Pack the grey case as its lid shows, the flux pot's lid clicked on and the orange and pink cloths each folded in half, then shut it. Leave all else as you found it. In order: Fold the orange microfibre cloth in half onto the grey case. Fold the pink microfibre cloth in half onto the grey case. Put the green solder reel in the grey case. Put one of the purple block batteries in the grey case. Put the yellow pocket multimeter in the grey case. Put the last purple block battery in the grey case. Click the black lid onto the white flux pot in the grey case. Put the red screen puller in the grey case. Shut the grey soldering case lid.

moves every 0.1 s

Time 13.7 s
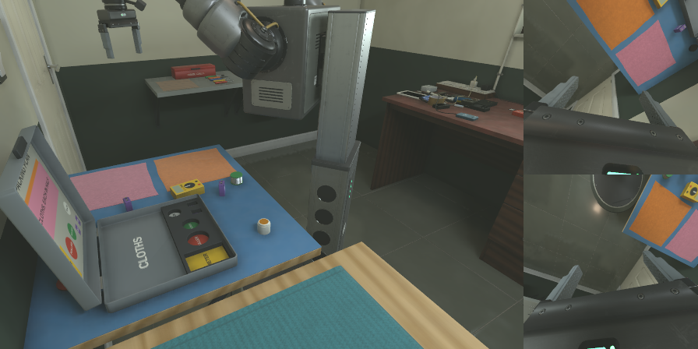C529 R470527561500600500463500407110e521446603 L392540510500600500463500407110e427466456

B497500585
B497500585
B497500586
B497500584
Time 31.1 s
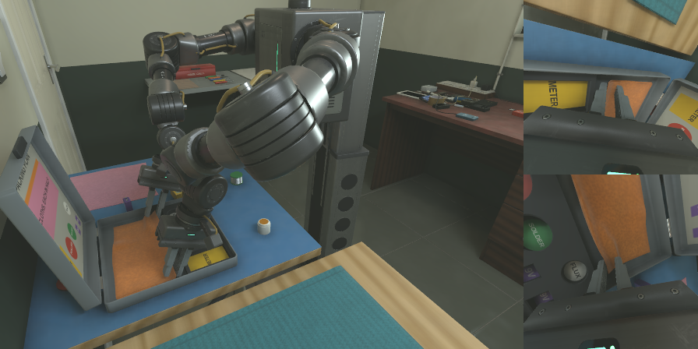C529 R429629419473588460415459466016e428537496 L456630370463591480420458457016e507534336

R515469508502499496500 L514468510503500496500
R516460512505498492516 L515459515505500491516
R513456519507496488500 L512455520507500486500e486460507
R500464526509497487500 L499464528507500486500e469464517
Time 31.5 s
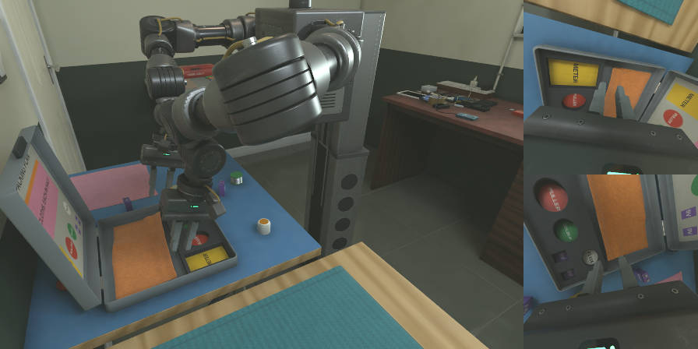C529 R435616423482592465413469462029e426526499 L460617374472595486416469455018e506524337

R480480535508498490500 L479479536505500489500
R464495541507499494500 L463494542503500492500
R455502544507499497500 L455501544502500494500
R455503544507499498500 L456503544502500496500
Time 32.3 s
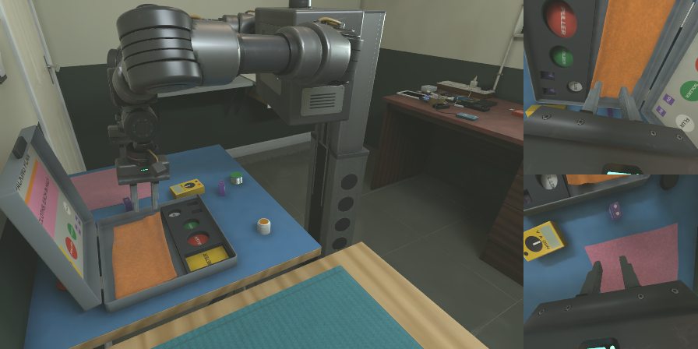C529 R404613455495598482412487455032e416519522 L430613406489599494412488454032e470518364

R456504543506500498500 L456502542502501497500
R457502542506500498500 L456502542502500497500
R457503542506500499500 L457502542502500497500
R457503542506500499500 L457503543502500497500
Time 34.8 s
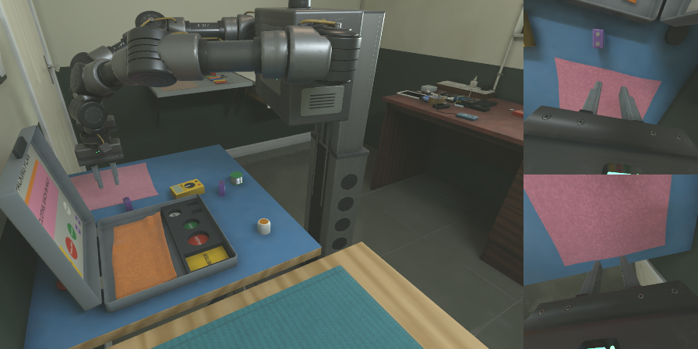C529 R367618490500600499411500454032e414524525 L392619441500600500411500454032e447528421

R500507500 L500507500
R500516500 L500515500
R500528501 L500527500
R499535501 L500534501
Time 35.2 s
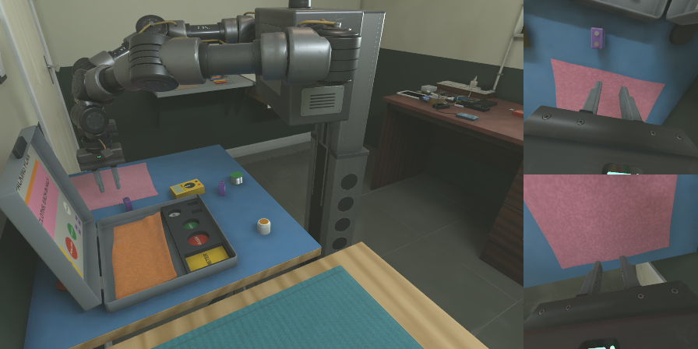C529 R367624490500600499411500454032e415529524 L392624441500600501411500454032e447532422

R500533500e504531492 L500532501
R500524500 L500523501
R500513500 L500513499
R501507500 L501507500
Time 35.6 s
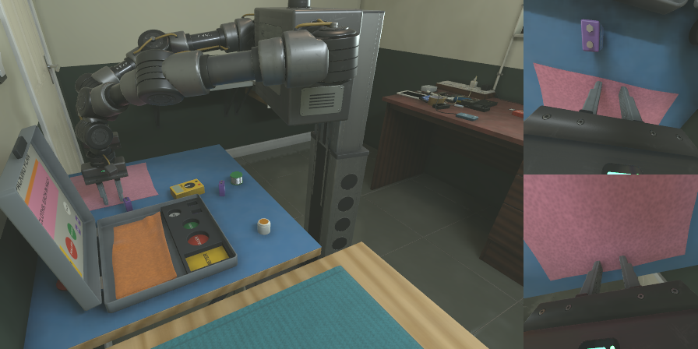C529 R367634491500600499411500454032e416538521 L392634442500600500411501454032e448540426

L500503500
hold
hold
R501502500500500500490 L500502500500500500490
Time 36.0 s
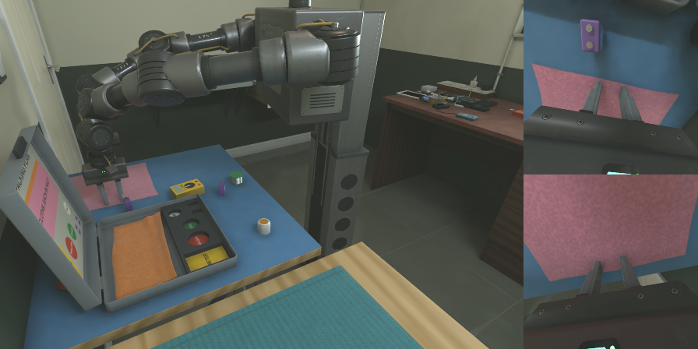C529 R367634491500600500411499454032e416538521 L392634442500600500411500454032e448540426

R501502500500500500490 L500502500500500500490
R500502500500500499490 L500502500500500500490
R500502500500500499490 L500502500500500500490
R500502499500500500490 L500502500500500500490
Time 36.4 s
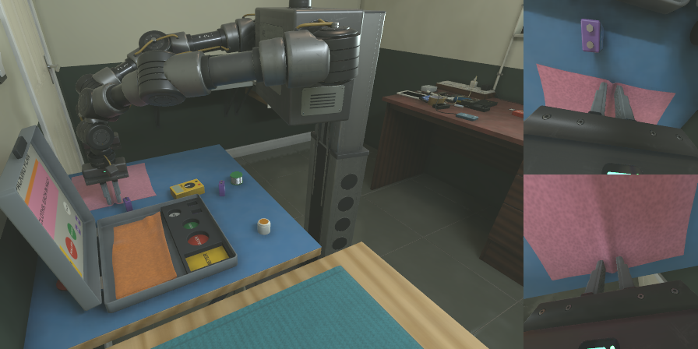C529 R367634491500600500411500454021e416538521 L392634442500600500411500454015e448540426

R500502500500500500490 L500502500500500500492
R500502500500500500494 L501503500500500499494
R500502500500500500494 L501503500
L501502500500500499495
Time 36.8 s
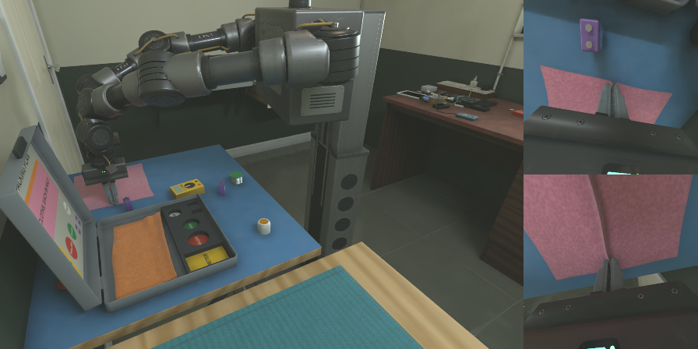C529 R367634491500600500411500454003e416538521 L392634442500600500411500454002e448541426

hold
hold
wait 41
R500495500 L501495500
R500485500 L501485500
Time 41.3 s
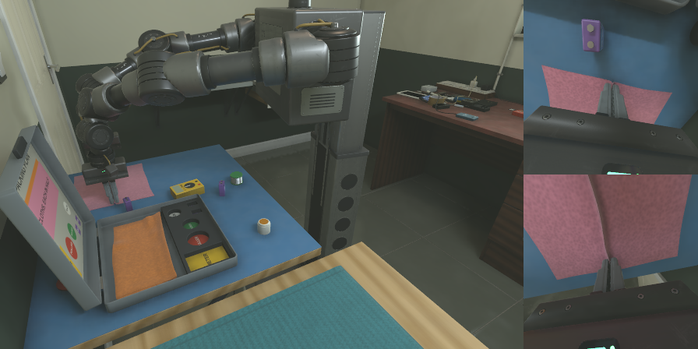C529 R367633491500600500411500454003e416538521 L392633442500600500411500454002e448540426

R500469500 L500469499
R501455500 L500455500
R501445500 L501445500
R501440500 L501441500e500455489
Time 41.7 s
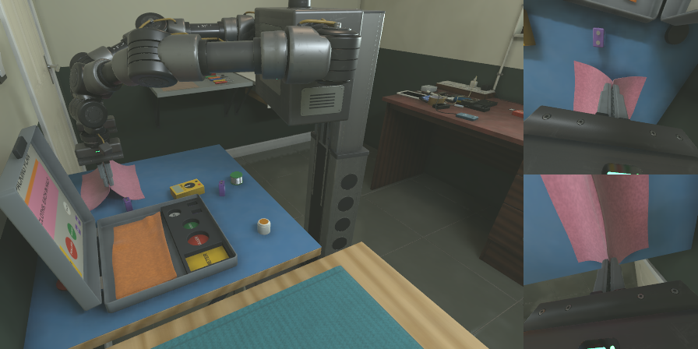C529 R367616491499600500411499454003e414526526 L392616442500600500411500454002e447529421

R500439500 L501440499
R501440499 L501440498500500500500
R507443496 L507443495e508453486
R516451489498500500500 L516451489499500501500
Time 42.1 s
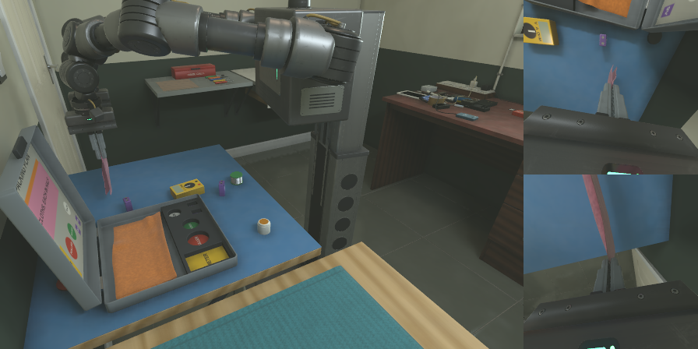C529 R368594490500600499411499454003e415510528 L394594441499600500411499454002e449512417

R529469479496500501500 L530469478499500502500
R540487470495500502500 L541487469498500503500e518476438
R545498462495500502500 L546498462498500504500e523479434
R544500457494500502500 L545501459498499504500e525482441
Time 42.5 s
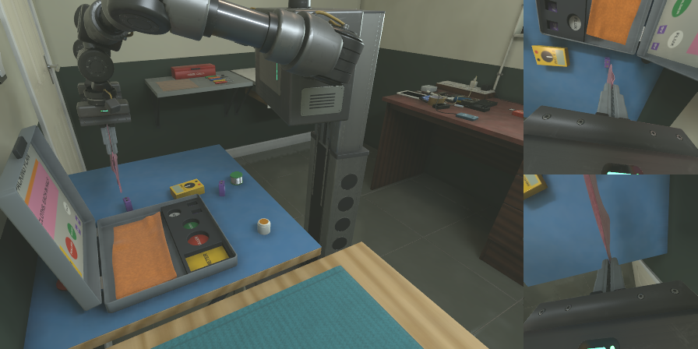C529 R383588478497600493411494454003e416503534 L409588429494600497411493454002e456500396

R541501455493500502500 L543502456499499503500e527489443
R538501453493500502500 L539502453498499503500
R533500450494500502500 L534501450498500504500
R531500447494500501500 L531501446498500504500
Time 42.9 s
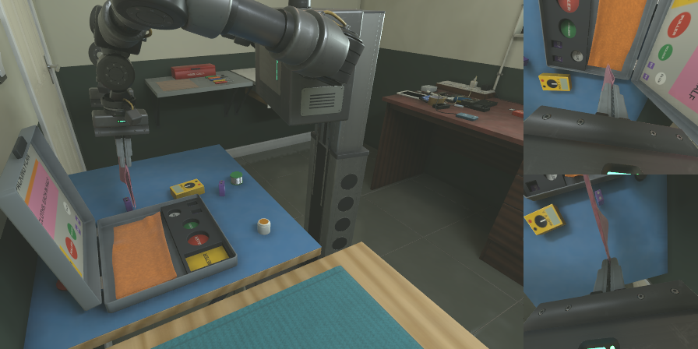C529 R397588460494599485412487455003e417503530 L423588411489599495412487454002e467496375

R529501445494500502500 L530501445498500504500
R529500446493500502500 L529500445497500504500e539499456
R528500446493500502500 L528500445497499504500e541499459
R528499447493501502500 L528500446497499504500e544502460
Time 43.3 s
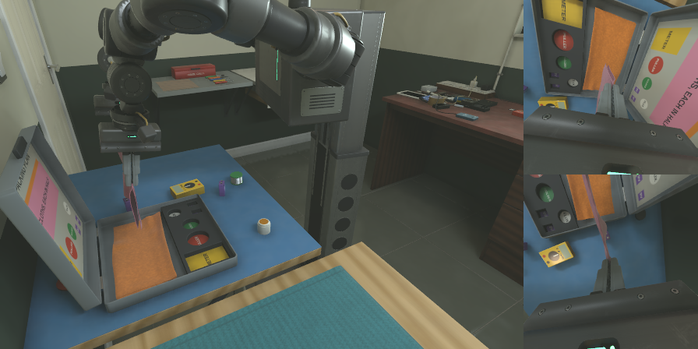C529 R409588439492597476412482456003e420506517 L435588390483598492413481454002e483497358

R527500447494501502500 L528500446497499504500e547506461
R526500446493501503500 L527501445497500504500e550513461
R518500446492501506500 L519502445496500507500
R507502450491502509500 L508503449494499510500
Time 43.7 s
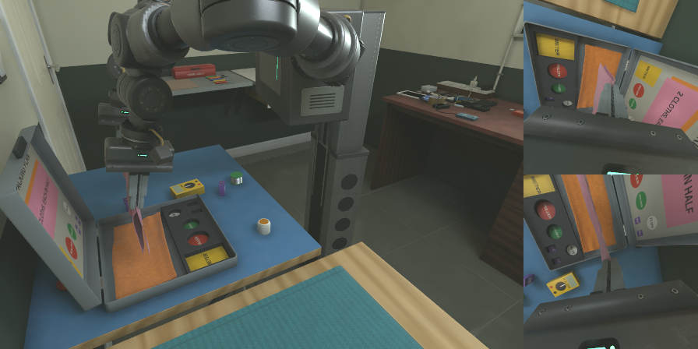C529 R418588419487594467412473460003e426508503 L444589370476596488415473455002e501501343

R488507461492503512500 L488508460492499513500
R471514473493504512500 L472513472492500513500
R464523483495503509500 L466523482
R469531488 L471530487498500504500
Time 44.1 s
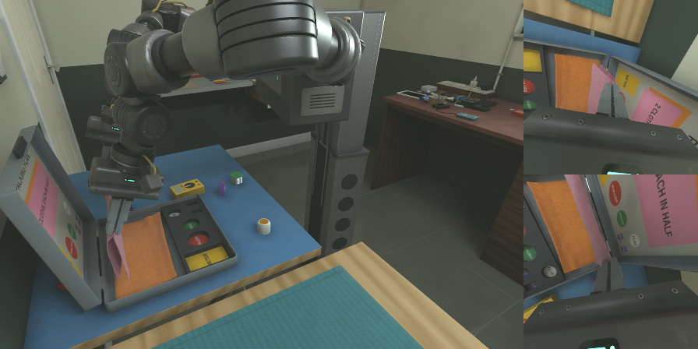C529 R409594408474588461415460466003e430514495 L435595359464591480419459457002e506508339

R484537495 L485536494e487520502
R499539501 L501538501e493518500
R513537508 L515537508
R521533514 L522533513e504524495
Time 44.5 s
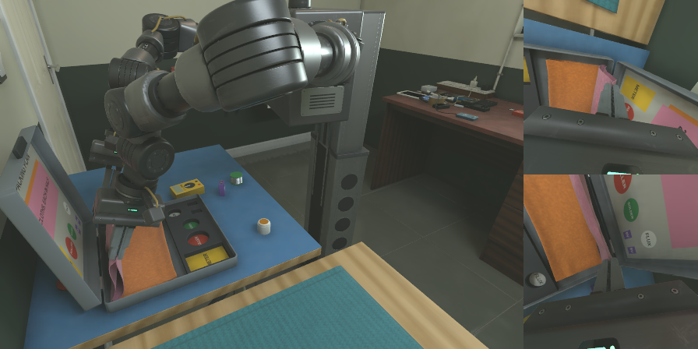C529 R410609408473588460415459466003e430524493 L436610359463591480420458457002e503515339

R524531516 L525532515e507528494
R525531515 L526531515
R525530514 L526529514
R526528514 L526528514
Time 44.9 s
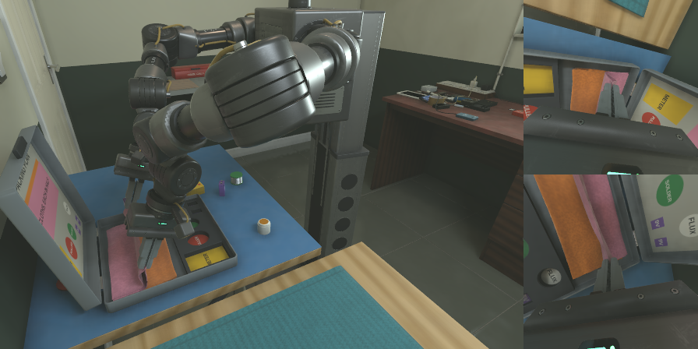C529 R419620414473588460415459466003e428531496 L445621364463591480420458457002e505525337

R526526514 L526526514
R524524514 L526525515
R520520511 L522520512
R515514509 L516515509
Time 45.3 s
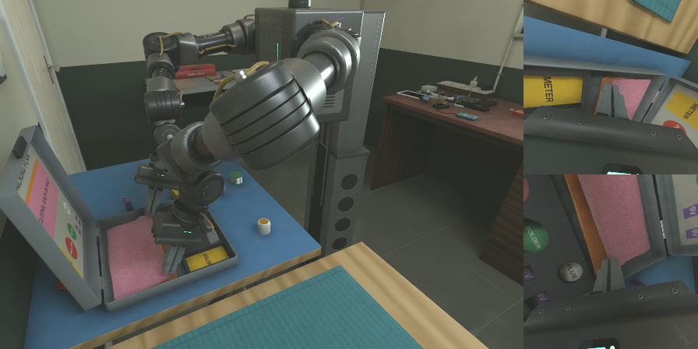C529 R428629418473588460415459466003e428537497 L454629369463591480420458457002e506532337

R508507505 L508507504
R503503503 L503503502
hold
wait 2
R500499500500500500513 L500500500500500500514
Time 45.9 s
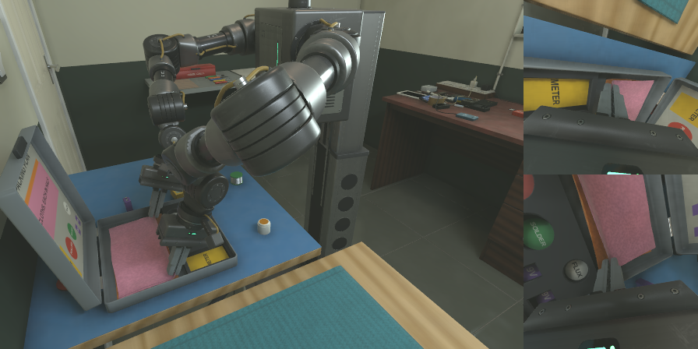C529 R429630419473588460415459466003e428538497 L456631370463591480420458457002e506533337

hold
hold
hold
hold
hold
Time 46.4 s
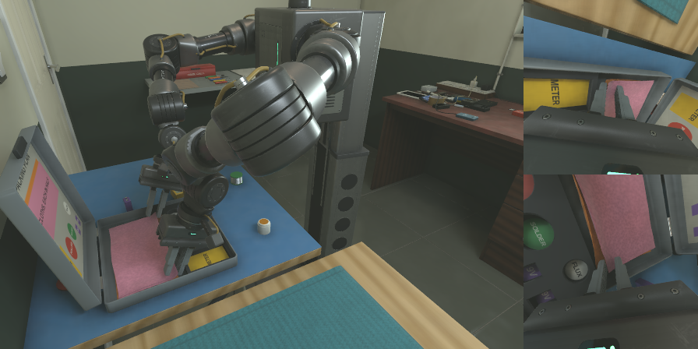C529 R429630419473588460415459466016e428538497 L456631370463591480420458457016e506533337

R502497501 L502496501
R504490502 L505489503
R509479505501499497500 L510477506501500497500
R516465508504498493500 L516464509504500492500e498469500
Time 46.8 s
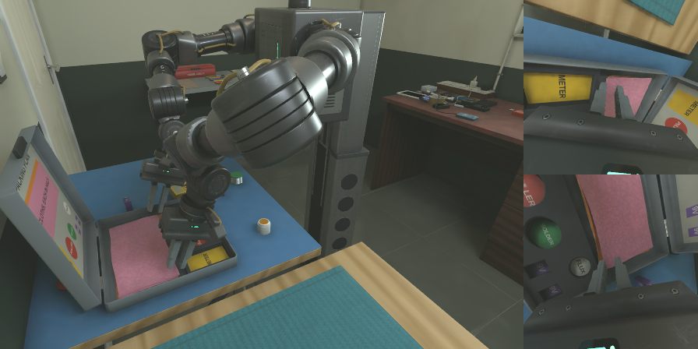C529 R431625420475589461415461465016e427536498 L458625372465592481419460457016e507531336

R515458511505499489500 L516457518506501488500e491461505
R508457512505501487500 L511459530507501486500e479460512
R491467511503506487500 L501471543505502487500e459469523
R473477509501511489500 L488485553504503491500e445479534
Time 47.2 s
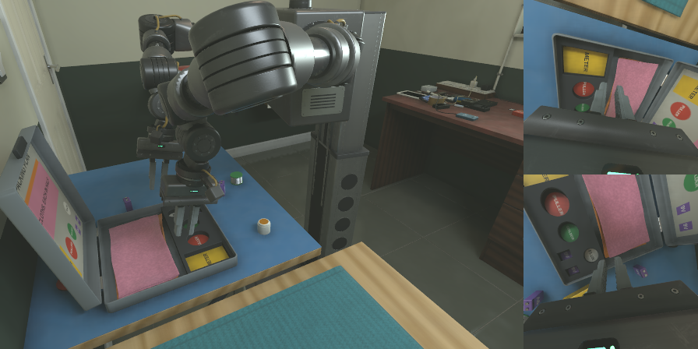C529 R432610424488593466409476467016e424525502 L461612384479597490413477456016e500517340

R460487508498515492500 L482495559502504494500
R457492508497517493500 L481501561502505495500
R456492507496517494500 L487500562502505495540
R457492506496517495500 L495500563502505496540
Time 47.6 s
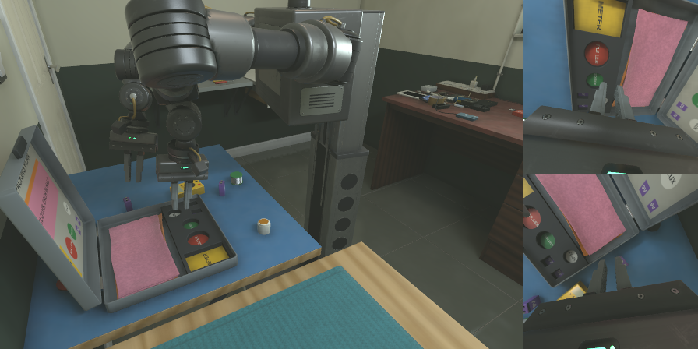C529 R418607427490593466402484486016e420524509 L454612404484599493410483460016e477514357

R457492506495517496500 L506500562502505496540e457497552
R457492506495517497500 L515501560502505496538e462497554
R455492507495517497500 L523501559502505496500
R455492507495517497500 L528502558502504496500
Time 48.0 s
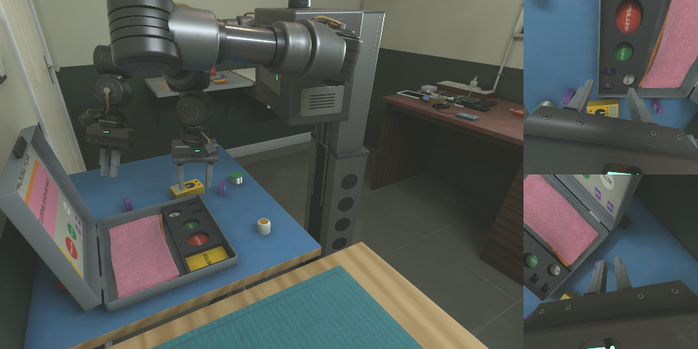C529 R399604429486592462401490512016e418525513 L460612430490599496407489466060e461513378

R456492506495516497500 L530502556501504496500
R457492506494516497500 L531502556501505496500
R457491506494516498500 L530501555501505496500
R456491507494516499500 L531501555502505496500
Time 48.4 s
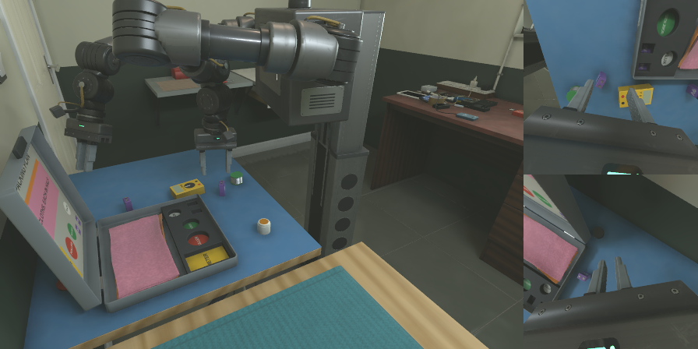C529 R382600431481589459406495533016e418526515 L471613452494600498404494472060e450515403

R456492506494516499500 L530502555502504495500
R456494506494516499500 L531503556502504495500e496504567
R463498505495514499500 L525505546501503496500e499507555
R477504503497509500500 L516509529e500510536
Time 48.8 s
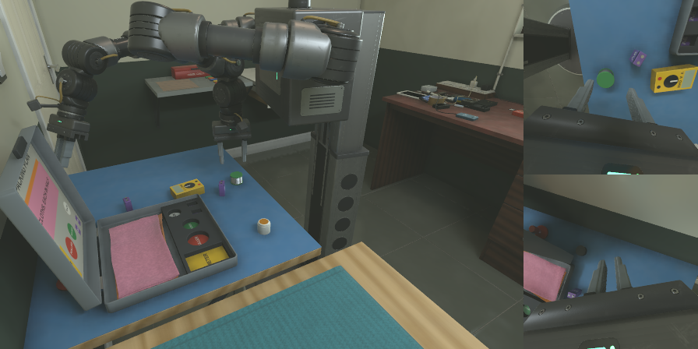C529 R366599433475587457414500551016e418528513 L481614471500600500403500476060e448517427

R490508501 L507510512501501499500
L502507502
hold
R500500500
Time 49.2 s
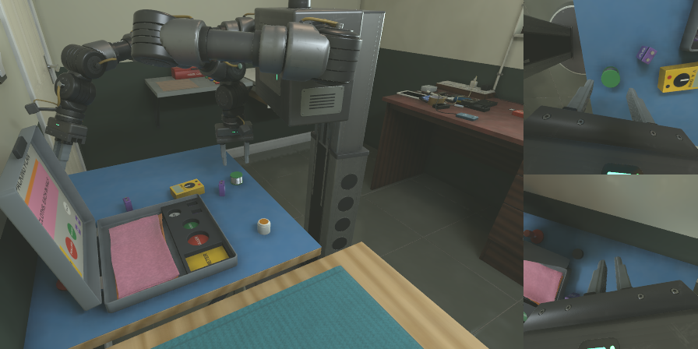C529 R365601433474587457415500552016e419530512 L482617472500600501403500477060e447520431

hold
hold
hold
L500509500
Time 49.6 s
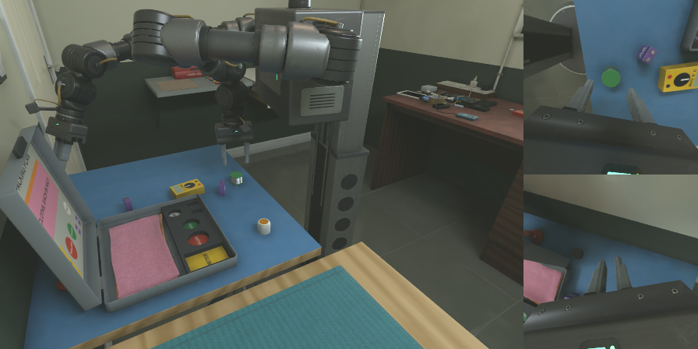C529 R365601433474587457415500552016e419530512 L482617473500600501403500477060e447520431

L500519500
L500528501
L500530501
L500525500
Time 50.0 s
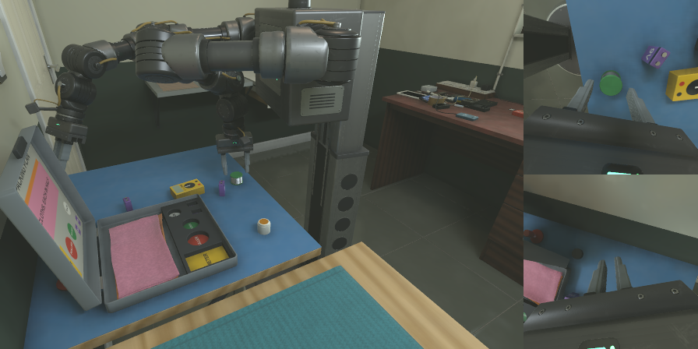C529 R365601433474587457415500552016e419530512 L482627473500600500403500477060e447529431

L501517499
hold
L500502500
L500500501
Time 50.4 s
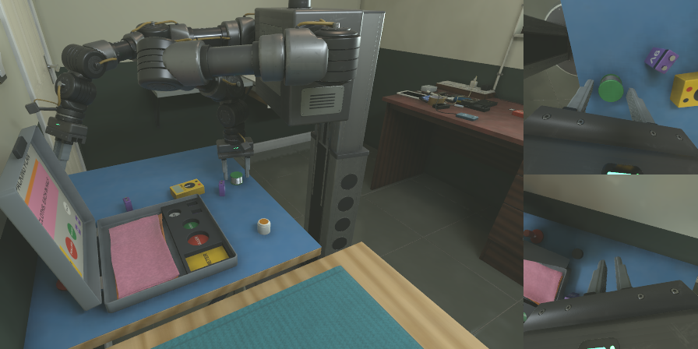C529 R365601433474587457415500552016e419530512 L482630473500600501403500477060e447534431

L500500501500500500460
L500500500500500500460
L500500500500500500460
L500500500500500500460
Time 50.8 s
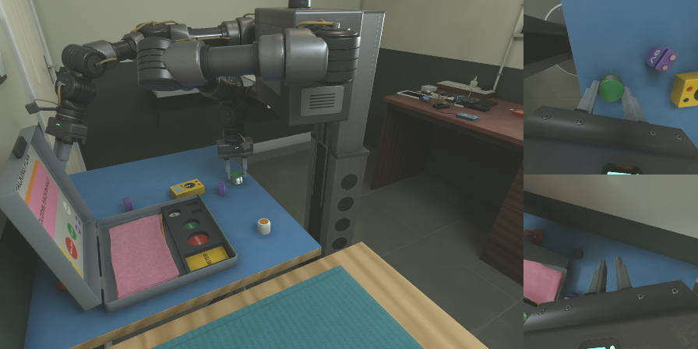C529 R365601433474587457415500552016e419530512 L482630473500600501403500477041e447534431

L501500500500500500490
L501500500500500500490
L501494500500500500490
L500483500
L498468497
L496454491
